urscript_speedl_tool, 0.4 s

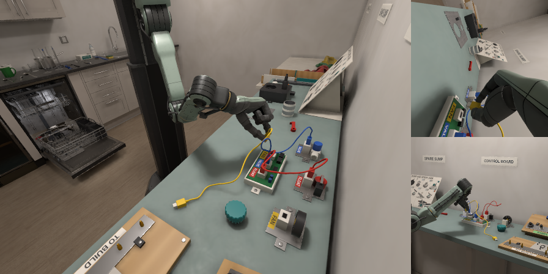R 183 351 531, 54 75 -37, 70 -15 70, 6, tips 21 39 149, 21 73 150, 9 54 75, -13 52 67. Base. Camera 459, -3 56 83, 100 6 0

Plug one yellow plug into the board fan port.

speedl(in_tool([-0.020, -0.016, 0.045, -0.05, -0.31, -0.44]), a=5)
rq_move(255)
set_thumb([0.000, 0.000, 0.000])
set_index([0.000, 0.000, 0.000])
set_middle([0.000, 0.000, 0.000])
set_ring([0.000, 0.000, 0.000])
set_base([0.000, 0.000, 0.000])
